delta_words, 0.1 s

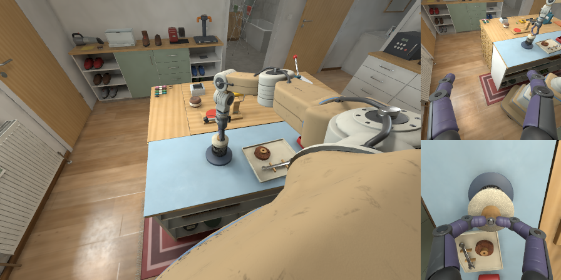R 57 574 547, 0 100 0, -9 0 100, 13, tips 0 -15 129, 0 14 130. L -544 239 -169, 12 51 85, 99 -8 -9, 126, tips 0 75 146, 0 -74 147. Base. Head -42 48. Camera 1584, 1 74 67, 100 -1 0

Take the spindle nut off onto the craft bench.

R up 1 ccw 25 close 13t500504498i500492496 L near 1 B500500500
